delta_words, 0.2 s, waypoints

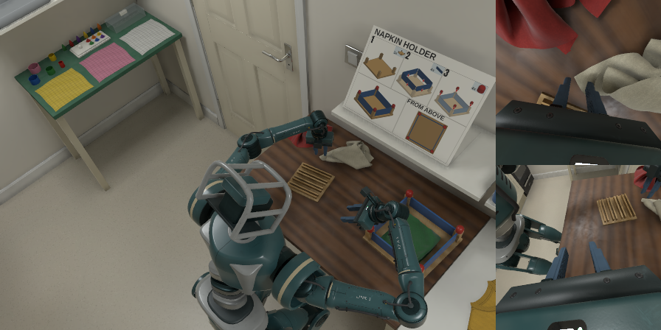R 153 1398 842, -64 64 42, 54 0 84, 41. L 99 1572 1272, 3 100 0, 95 -3 -30, 29. Base. Camera 2369, -11 78 61, 99 14 0

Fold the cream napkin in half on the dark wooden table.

R right 0 tipaway 0 L down 12 open 6
